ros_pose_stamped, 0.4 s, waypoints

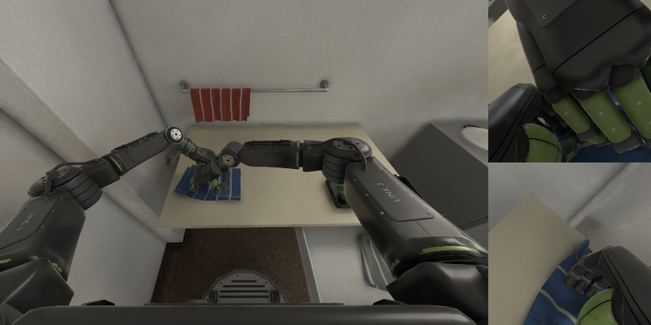R 439 145 809, 3 3 -100, 0 100 3, 47, tips 15 16 124, 21 78 125, 4 78 125, -12 79 122, -28 80 109. L 531 150 795, -1 -1 -100, -2 100 -1, 0, tips 16 -46 122, 21 -61 125, 4 -62 124, -12 -59 122, -27 -61 109. Base. Head 0 49. Camera 102 1 1360, 66 0 -75, 0 -100 0
right_pose: {position: {x: 0.4389, y: 0.1450, z: 0.8089}, orientation: {x: 0.001, y: 1.000, z: 0.013, w: 0.013}}
right_gripper: {position: 0.0473}
right_thumb: {thumb_x: 0.0148, thumb_y: 0.0156, thumb_z: 0.1245}
right_index: {index_x: 0.0207, index_y: 0.0779, index_z: 0.1254}
right_middle: {middle_x: 0.0041, middle_y: 0.0779, middle_z: 0.1250}
right_ring: {ring_x: -0.0121, ring_y: 0.0786, ring_z: 0.1216}
right_little: {little_x: -0.0279, little_y: 0.0801, little_z: 0.1091}
left_pose: {position: {x: 0.5314, y: 0.1496, z: 0.7952}, orientation: {x: 0.008, y: -1.000, z: 0.004, w: 0.007}}
left_gripper: {position: 0.0004}
left_thumb: {thumb_x: 0.0159, thumb_y: -0.0458, thumb_z: 0.1216}
left_index: {index_x: 0.0207, index_y: -0.0606, index_z: 0.1245}
left_middle: {middle_x: 0.0042, middle_y: -0.0616, middle_z: 0.1240}
left_ring: {ring_x: -0.0123, ring_y: -0.0593, ring_z: 0.1220}
left_little: {little_x: -0.0271, little_y: -0.0608, little_z: 0.1094}
base: {forward: 0.0000, left: 0.0000, turn_left: 0.000}
head: {pan: -0.002, tilt: 0.850}

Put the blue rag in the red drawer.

right_pose: {position: {x: 0.4389, y: 0.1450, z: 0.8109}, orientation: {x: 0.001, y: 1.000, z: 0.013, w: 0.013}}
right_gripper: {position: 0.0479}
right_thumb: {thumb_x: 0.0149, thumb_y: 0.0156, thumb_z: 0.1245}
right_index: {index_x: 0.0210, index_y: 0.0789, index_z: 0.1260}
right_middle: {middle_x: 0.0041, middle_y: 0.0781, middle_z: 0.1251}
right_ring: {ring_x: -0.0121, ring_y: 0.0783, ring_z: 0.1216}
right_little: {little_x: -0.0278, little_y: 0.0803, little_z: 0.1091}
left_pose: {position: {x: 0.5314, y: 0.1496, z: 0.8032}, orientation: {x: 0.009, y: -1.000, z: 0.003, w: 0.006}}
left_gripper: {position: 0.0000}
left_thumb: {thumb_x: 0.0179, thumb_y: -0.0644, thumb_z: 0.1124}
left_index: {index_x: 0.0205, index_y: -0.0465, index_z: 0.1199}
left_middle: {middle_x: 0.0042, middle_y: -0.0566, middle_z: 0.1220}
left_ring: {ring_x: -0.0122, ring_y: -0.0588, ring_z: 0.1218}
left_little: {little_x: -0.0270, little_y: -0.0607, little_z: 0.1094}
base: {forward: 0.0001, left: 0.0000, turn_left: 0.000}
head: {pan: -0.002, tilt: 0.843}
